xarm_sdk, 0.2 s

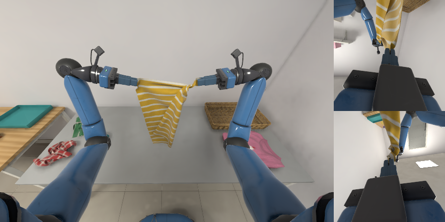R 554 -144 1423, 7 98 -20, -100 8 0, 2. L 551 138 1423, 18 -93 -31, 98 19 0, 2. Base. Head 0 42. Camera 114 0 1650, 74 0 -67, 0 -100 0
right.set_servo_cartesian([554.4, -143.9, 1423.0, 179.1, 78.5, -95.3])
right.set_gripper_position(18)
left.set_servo_cartesian([551.2, 138.4, 1423.4, 179.4, 72.0, 100.2])
left.set_gripper_position(17)
base.move(0.0, 0.0, 0.0)
head.move(0.0, 42.0)

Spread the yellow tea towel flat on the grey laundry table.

right.set_servo_cartesian([554.2, -144.2, 1423.3, 179.1, 78.4, -95.4])
right.set_gripper_position(4)
left.set_servo_cartesian([551.1, 138.9, 1423.6, 179.4, 72.1, 100.2])
left.set_gripper_position(0)
base.move(-0.1, -0.1, 0.0)
head.move(0.0, 42.2)
